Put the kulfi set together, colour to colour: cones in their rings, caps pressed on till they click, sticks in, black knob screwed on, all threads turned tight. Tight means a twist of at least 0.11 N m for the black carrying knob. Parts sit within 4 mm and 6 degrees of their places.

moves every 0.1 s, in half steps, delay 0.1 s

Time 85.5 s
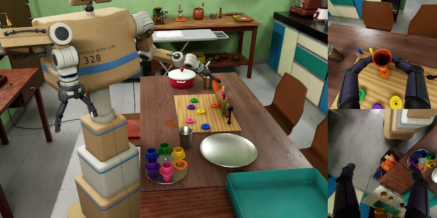C528 R421629471500600500574500567126t500426646i500574647e372551454 L581671657575562525532501405038t500527646i500472646e474627668

L492492388499534498500e511504495
L487496389500534500500e515508493
L485500388500534500500e517510489
L483500389498534501500
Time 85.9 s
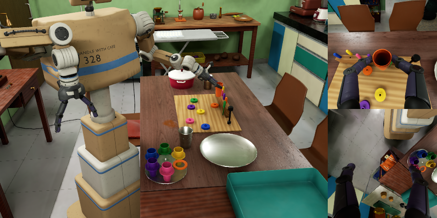C528 R421629471500600500574500567126t500426646i500574647e372551454 L579670633579562507508501400038t500527646i500472646e477627668

L478502390498534501500
L474502390500534500500
L472502392499532498500e517516479
L470502391497532499500
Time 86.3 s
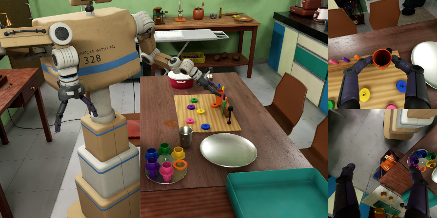C528 R421629471500600500574500567126t500426646i500574647e372551454 L575671609578562488485501401038t500527646i500472646e480631664

L466504393498532501500
L463504393500534500500
L460502395500534500500
L457502394500534500500e523516469
